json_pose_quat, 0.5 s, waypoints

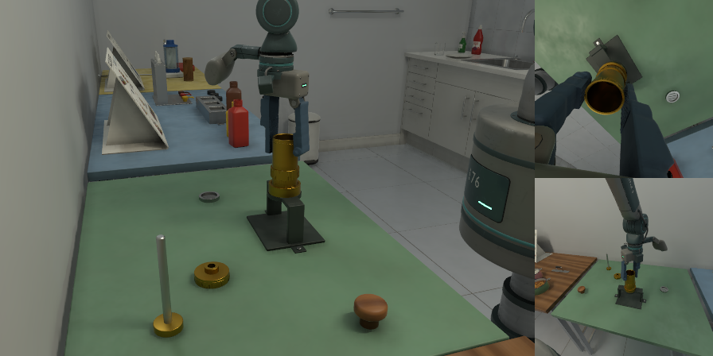R 565 -60 177, 2 0 -100, 80 -60 1, 50. Base. Camera 639 797 443, -7 -93 -36, -100 7 0
{"arm": {"position": [0.565, -0.060, 0.177], "rotation": [0.005, 0.893, 0.450, 0.007], "gripper": 0.050}, "base": [0.000, 0.000, 0.000]}

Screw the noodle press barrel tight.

{"arm": {"position": [0.547, -0.072, 0.176], "rotation": [0.011, 0.999, 0.043, -0.002], "gripper": 0.038}}
